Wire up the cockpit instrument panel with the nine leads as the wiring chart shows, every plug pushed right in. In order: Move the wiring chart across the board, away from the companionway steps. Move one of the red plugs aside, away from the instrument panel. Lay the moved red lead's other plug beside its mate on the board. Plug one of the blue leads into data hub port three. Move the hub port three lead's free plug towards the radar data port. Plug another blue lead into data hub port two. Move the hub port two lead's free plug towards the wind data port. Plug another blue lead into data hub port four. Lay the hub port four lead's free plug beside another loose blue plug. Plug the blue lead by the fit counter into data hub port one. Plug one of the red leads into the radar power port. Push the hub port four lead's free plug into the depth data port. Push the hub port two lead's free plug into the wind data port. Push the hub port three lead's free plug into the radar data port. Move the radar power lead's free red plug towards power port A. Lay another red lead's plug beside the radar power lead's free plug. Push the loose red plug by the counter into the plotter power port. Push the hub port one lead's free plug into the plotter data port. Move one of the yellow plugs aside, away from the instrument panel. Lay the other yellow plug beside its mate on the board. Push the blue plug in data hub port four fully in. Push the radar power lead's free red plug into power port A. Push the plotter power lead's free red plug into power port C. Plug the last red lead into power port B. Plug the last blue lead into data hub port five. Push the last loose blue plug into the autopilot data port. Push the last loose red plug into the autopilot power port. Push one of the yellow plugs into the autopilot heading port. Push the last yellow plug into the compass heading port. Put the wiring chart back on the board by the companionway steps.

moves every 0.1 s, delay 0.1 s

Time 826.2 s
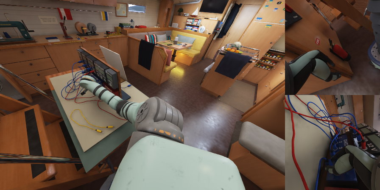C542 R419627406526590536444484581005t514526604i513550605m506537552e484602335 L452719155500600500588500453013t513479605i513443605m505463562e505613128 E428540

hold
hold
hold
hold
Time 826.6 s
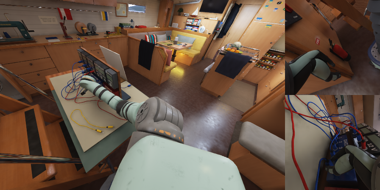C542 R419627406526590536444484581005t512527604i513551605m506537552e484602335 L452719155500600500588500453013t513479605i513443605m505463562e505613128 E428540

hold
hold
hold
hold
hold
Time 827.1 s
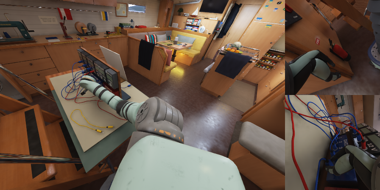C542 R419627406526590536444484581005t512527604i513551605m506537552e484602335 L452719155500600500588500453013t513479605i513443605m505463562e505613128 E428540

hold
Rt503510497
hold
hold
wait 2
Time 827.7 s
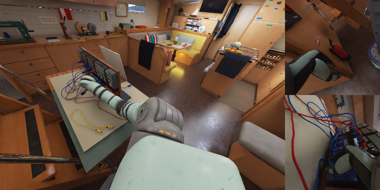C542 R419627406526590536444484581005t513527604i513551605m506537552e484602335 L452719155500600500588500453013t513479605i513443605m505463562e505613128 E428540

hold
hold
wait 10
R500498498
R499498497t503515495i502487496m500500501
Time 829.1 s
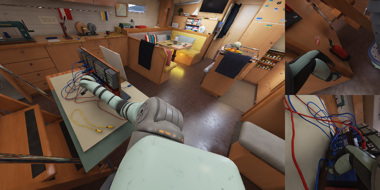C542 R419627406526590536444484581005t513527604i513551605m506537552e484602335 L452719155500600500588500453013t513479605i513443605m505463562e505613128 E428540

R499498498t504518493i503483494
Rt504519493
Ri503482493m500501500
hold
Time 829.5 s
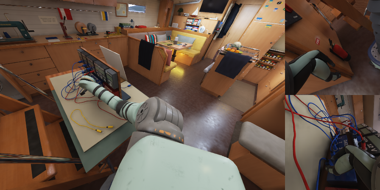C542 R418627405526590536444484581004t513528604i513551606m506537553e484603335 L452719155500600500588500453013t513479605i513443605m505463562e505613128 E428540

hold
hold
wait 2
R501498500499499499500
R501498500499498498500
